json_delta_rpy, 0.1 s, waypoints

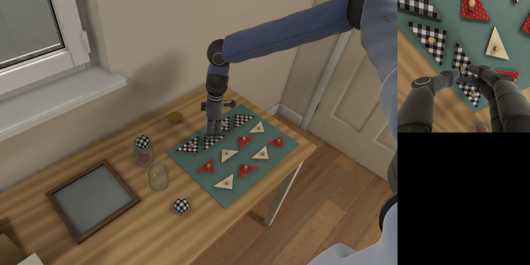R 570 -681 824, -1 0 -100, -55 84 0, 18, tips 0 -21 176, 15 19 178, -15 19 178. Camera 266 100 1691, 29 -63 -72, -88 -47 6

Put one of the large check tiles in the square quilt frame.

{"arm": {"position": {"x": 1.0, "y": 2.5, "z": -4.0}, "rotation": {"roll": 0.1, "pitch": 0.1, "yaw": 12.7}, "thumb": {"thumb_x": 0.0, "thumb_y": 0.0, "thumb_z": 0.2}, "index": {"index_x": 0.0, "index_y": 0.6, "index_z": 0.0}, "middle": {"middle_x": 0.0, "middle_y": 0.6, "middle_z": 0.0}}}
